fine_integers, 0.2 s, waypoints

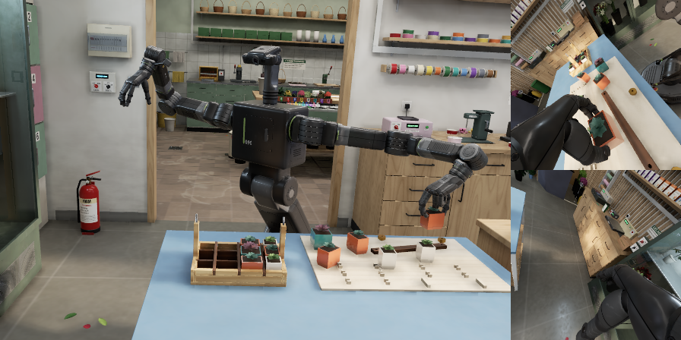R 324 -438 410, 0 0 -100, 100 0 0, 96, tips 15 -12 123, 21 106 124, 4 106 125, -13 107 122, -28 104 102. L 23 723 154, 0 0 -100, -78 63 0, 56, tips 15 -9 124, 24 -81 125, 6 -81 125, -10 -42 58, -22 -42 52. Base. Camera 1562 1125 657, -77 -58 -26, -61 79 5
32378,-43832,41022,22221,22170,39,9600,1494,-1205,12306,2111,10565,12424,395,10633,12532,-1255,10669,12163,-2815,10436,10223,2316,72266,15390,13577,-28292,-4,5642,1536,-942,12420,2366,-8114,12514,640,-8054,12546,-979,-4166,5771,-2195,-4162,5226,0,0,0

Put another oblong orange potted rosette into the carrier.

32414,-43703,41057,22214,22166,24,9600,1492,-1200,12307,2113,10562,12425,393,10631,12533,-1256,10666,12164,-2816,10434,10224,2390,72337,15371,13563,-28300,8,4170,1596,-1667,12466,2349,-7836,12490,636,-7685,12473,-986,-4180,5762,-2138,-4083,5277,3734,-4334,546
